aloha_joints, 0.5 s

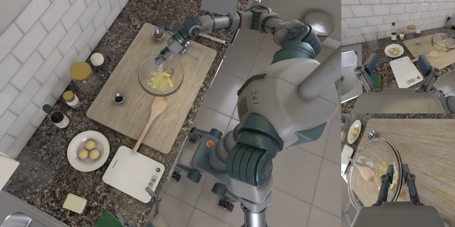R joints 37 46 -50 107 -111 48 18, 515 -111 83, 41 65 -64, 52 -74 -43, 23. L joints -39 24 75 134 -72 66 -40, 264 471 281, 92 -32 -24, -33 -94 -1, 96. Torso joints 478. Camera 173 451 1075, 15 -33 -93, -87 -49 3
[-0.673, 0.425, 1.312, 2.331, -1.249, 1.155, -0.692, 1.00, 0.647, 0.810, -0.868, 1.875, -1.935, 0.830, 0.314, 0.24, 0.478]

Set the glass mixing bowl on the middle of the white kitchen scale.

[-0.673, 0.423, 1.314, 2.332, -1.247, 1.156, -0.693, 1.00, 0.650, 0.812, -0.867, 1.879, -1.934, 0.833, 0.317, 0.00, 0.478]
